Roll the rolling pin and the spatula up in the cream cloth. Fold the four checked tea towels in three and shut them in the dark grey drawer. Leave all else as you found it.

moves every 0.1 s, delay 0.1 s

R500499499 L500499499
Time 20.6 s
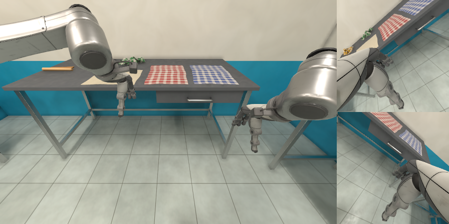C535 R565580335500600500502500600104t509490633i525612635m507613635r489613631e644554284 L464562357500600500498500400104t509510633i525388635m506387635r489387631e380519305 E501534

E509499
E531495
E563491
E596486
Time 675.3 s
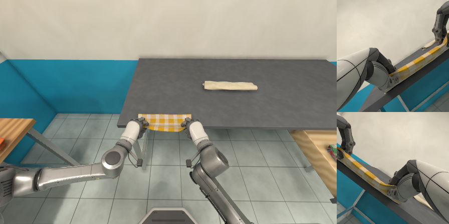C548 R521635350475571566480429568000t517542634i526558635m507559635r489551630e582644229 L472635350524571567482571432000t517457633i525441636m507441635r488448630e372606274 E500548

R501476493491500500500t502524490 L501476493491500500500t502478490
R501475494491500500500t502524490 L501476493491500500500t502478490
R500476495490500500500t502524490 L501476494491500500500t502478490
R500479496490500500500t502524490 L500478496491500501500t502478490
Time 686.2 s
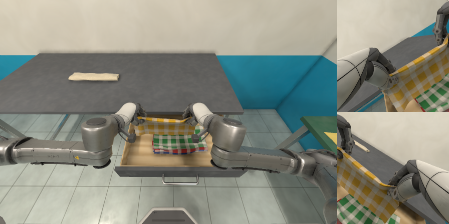C548 R521615345475591534480461590000t517542634i526558635m507559635r489551630e619606288 L472614345524591535482539410000t517457633i524441636m507441635r488448630e365585290 E500548

Rt502524490 Lt502478491 B499470500
R498499499t502524490 Lt502478490 B499476500
Rt502524490 Lt502478490 B500483500
Rt502524490 Lt502478490 B500490500
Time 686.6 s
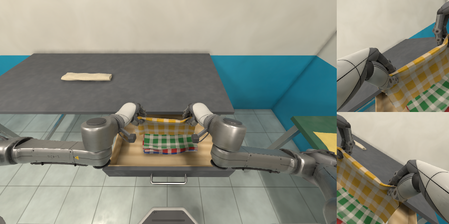C548 R521614345475591534480461590000t517542634i526558635m507559635r489551630e620606288 L472614345524591535482539410000t517457633i524441636m507441635r488448630e366585290 E500548

Rt502524490 Lt502478490
Rt502524490 Lt502478491
Rt502524490 Lt502478491
Rt502524490 Lt502478490
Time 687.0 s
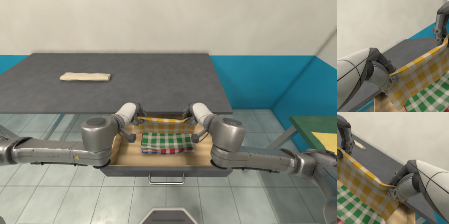C548 R521614345475591534480461590000t517542634i526558635m507559635r489551630e622606288 L472614345524591535482539410000t517457633i524441636m507441635r488448630e368585290 E500548

Rt502524490 Lt502478490
Rt502524490 Lt502478490
Rt502524490 Lt502478490
Rt502524490 Lt502478491
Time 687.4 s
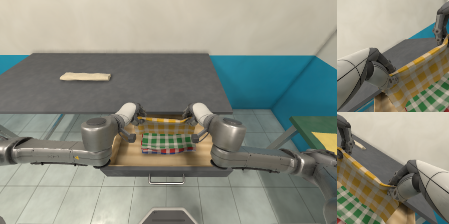C548 R521614345475591534480461590000t517542634i526558635m507559635r489551630e622606288 L472614345524591535482539410000t517457633i524441636m507441635r488448630e368585290 E500548

Rt502524490 Lt502478491
Rt502524490 Lt502478490
Rt502524490 Lt502478490
Rt502524490 Lt502478490
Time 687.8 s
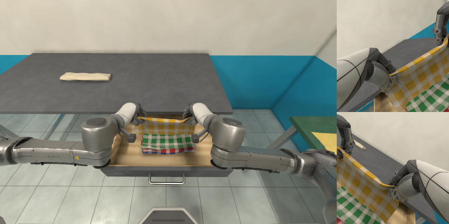C548 R521614345475591534480461590000t517542634i526558635m507559635r489551630e622606288 L472614345524591535482539410000t517457633i524441636m507441635r488448630e368585290 E500548

Rt502524490 Lt502478490
Rt502524490 Lt502478491
R501500502t502524490 L501500502t502478491
R502502512499500500500t502524490 L502502511499500500500t502478490
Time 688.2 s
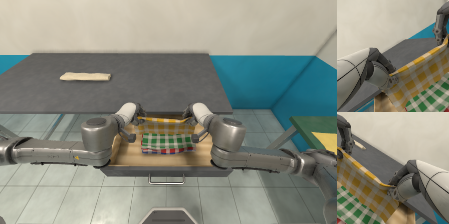C548 R521615345475591534480461590000t517542634i526558635m507559635r489551630e622606288 L472615345524591535482539410000t517457633i524441636m507441635r488448630e368585290 E500548

R503504523498499500500t502524490 L502504522498499500500t502478490
R504505533498499500500t502524490 L503506531497499500500t502478490
R505507537498499500500t502524490e502487512 L504507535t502478490e509493515
R505508539498499500500t502524490e500487513 L504508537498499500500t502478491
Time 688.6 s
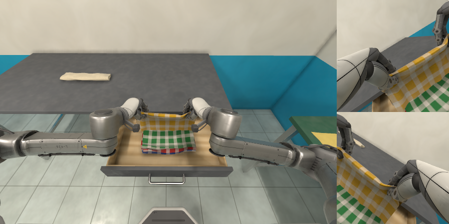C548 R522617356475592531479464591000t517542634i526558635m507559635r489551630e622603291 L473617356523592532483536408000t517457633i524441636m507441635r488448630e370584294 E500548

R504510536498499500500t502524490e498491511 L503509534498499500500t502478491
R504511528498500500500t502524490e497495508 L503511527498499499500t502478490
R503513519498500500500t502524490 L501514519498499499500t502478490
R501519511498500500500t502524490 L500519511497499500500t502478490
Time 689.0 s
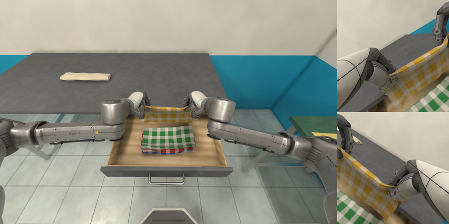C549 R524622370475593527478467592000t517542634i526558635m507559635r489551630e622598295 L474622369524593529484533407000t517457633i524441636m507441635r488448630e374583299 E500548

R500525506497500500500t502524490 L500524505497500500500t502478490
R500528502497500500500t502524490 L500528502497500500500t502478490
R500526500497500500500t502524490 L499527500497500500500t502478491
R500521498497500500500t502524490 L499520498498500500500t502478491
